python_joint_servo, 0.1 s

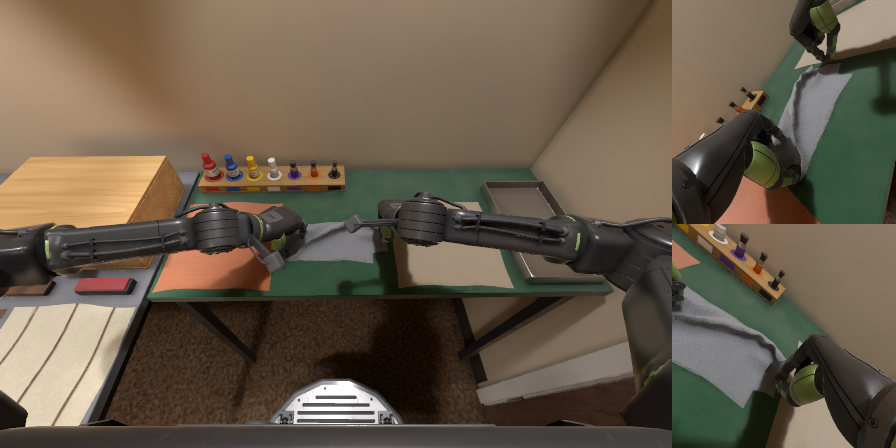R joints 67 41 -87 119 30 -79 81, 464 -110 33, 4 0 -100, 100 4 4, 0, tips 12 37 122, 18 45 124, 6 44 65, -10 42 58, -21 41 53. L joints 70 51 -96 119 34 -44 51, 449 99 19, 11 -8 -99, -79 60 -14, 29, tips 14 -15 124, 15 -75 126, 6 -44 74, -10 -40 66, -22 -39 60. Torso joints 383. Base. Head 0 52. Camera 97 1 544, 62 0 -79, 0 -100 0
right.servo_j([1.173, 0.716, -1.526, 2.080, 0.524, -1.381, 1.408])
right.gripper.move(0.000)
right.move_thumb(0.012, 0.037, 0.122)
right.move_index(0.018, 0.045, 0.124)
right.move_middle(0.006, 0.044, 0.065)
right.move_ring(-0.010, 0.042, 0.058)
right.move_little(-0.021, 0.041, 0.053)
left.servo_j([1.224, 0.892, -1.668, 2.079, 0.589, -0.762, 0.898])
left.gripper.move(0.029)
left.move_thumb(0.014, -0.015, 0.124)
left.move_index(0.015, -0.075, 0.126)
left.move_middle(0.006, -0.044, 0.074)
left.move_ring(-0.010, -0.040, 0.066)
left.move_little(-0.022, -0.039, 0.060)
torso.move(0.383)
base.move(0.000, 0.000, 0.000)
head.move(0.001, 0.906)

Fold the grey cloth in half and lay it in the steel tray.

right.servo_j([1.173, 0.716, -1.526, 2.079, 0.525, -1.380, 1.407])
right.move_thumb(0.014, 0.034, 0.122)
right.move_index(0.019, 0.048, 0.124)
right.move_middle(0.006, 0.044, 0.064)
right.move_ring(-0.010, 0.042, 0.057)
right.move_little(-0.022, 0.042, 0.052)
left.servo_j([1.210, 0.875, -1.661, 2.080, 0.568, -0.776, 0.917])
left.gripper.move(0.027)
left.move_thumb(0.016, -0.017, 0.125)
left.move_index(0.015, -0.074, 0.125)
left.move_middle(0.006, -0.044, 0.075)
left.move_little(-0.021, -0.039, 0.060)
head.move(-0.001, 0.905)
